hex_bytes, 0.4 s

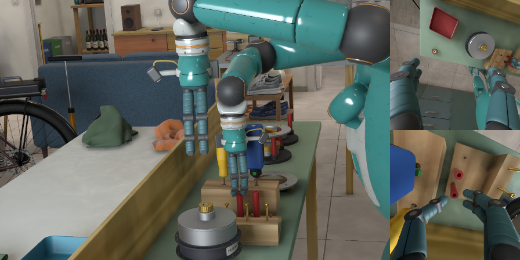R 64 541 1448, 0 100 -7, 12 -7 -99, 29, tips 0 -23 146, 12 23 147, -12 22 147. L -13 307 1098, 1 100 0, 7 0 100, 126, tips 0 75 145, 12 -74 147, -12 -74 147. Base. Camera 637, -2 26 96, 100 7 0

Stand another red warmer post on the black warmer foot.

8037F68B1800800800C63800800800800800800800800800800800800800800800000800800800800800800800800800800800800
